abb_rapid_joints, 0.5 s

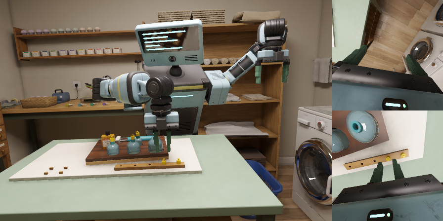R joints 134 24 -96 70 -79 92 -124, 622 -159 80, 0 0 -100, 17 98 0, 27. L joints 3 137 48 87 129 -98 30, 493 332 281, 0 0 -100, 0 100 0, 110. Torso joints 329. Base. Camera 1310 -259 344, -97 16 -19, 17 98 -4
T_ROB_R: MoveAbsJ [133.7,24.0,-96.0,70.2,-79.4,92.3,-124.0], vmax, fine, tool0;
T_ROB_R: g_MoveTo 27.1;
T_ROB_L: MoveAbsJ [3.1,136.8,47.6,86.9,129.4,-98.3,30.4], vmax, fine, tool0;
T_ROB_L: g_MoveTo 110.0;
Set_torso [328.7];
Set_base [0.0,0.0,0.0];

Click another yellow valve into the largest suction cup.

T_ROB_R: MoveAbsJ [131.8,23.7,-96.5,70.0,-80.9,90.1,-124.1], vmax, fine, tool0;
Set_base [-0.1,-0.1,0.0];
